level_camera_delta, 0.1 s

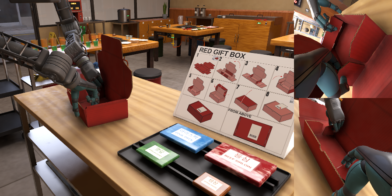R -232 379 856, 3 100 4, 50 -5 86, 76, tips 15 1 124, 24 93 125, 7 91 126, -10 40 66. L -223 398 1100, 46 87 19, -39 0 92, 0, tips 19 -36 106, 20 -50 107, 6 -45 63, -10 -43 56. Base. Camera 1262, 0 37 93, 100 1 0

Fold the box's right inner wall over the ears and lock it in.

R508500497496481502501t500500500i499500500m499500499r500500500 L500505502500500500500t502481488i503516488m500500500r500500500
